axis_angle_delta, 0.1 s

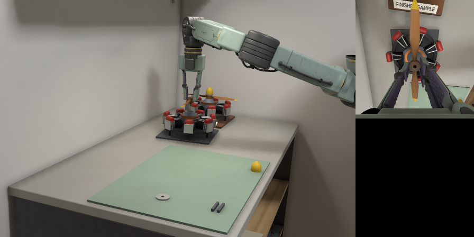R 799 -46 152, 0 -1 -100, -99 -12 0, 24. Base. Camera 262 1408 442, 36 -90 -24, -92 -38 5

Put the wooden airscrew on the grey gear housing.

position: 0.0 0.0 -0.5; gripper: 1.2
base: 0.0 0.0 0.0
